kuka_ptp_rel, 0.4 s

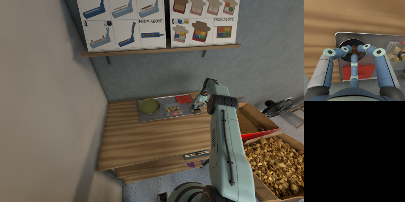R joints 29 70 36 8 74 -97, 600 -312 61, -3 12 -99, 41 91 10, 17, tips 0 -15 146, 15 9 146, -15 9 146. Torso joints 311. Base. Camera 50 196 747, 71 -12 -70, -17 -99 0

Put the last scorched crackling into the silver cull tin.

PTP_REL {A1 -0.13, A2 0.37, A3 1.14, A4 -0.75, A5 -2.12, A6 3.11}
GRIP(2.9)
